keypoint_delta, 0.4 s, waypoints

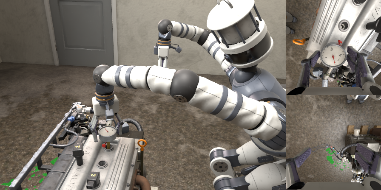R 105 455 1113, 0 100 0, -13 0 -99, 120. L -124 529 704, 0 100 0, -95 0 -32, 79. Camera 1167, 1 46 89, 100 -1 0

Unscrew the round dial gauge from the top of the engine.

R500500500500500500500500500 L500501500514500590486500408
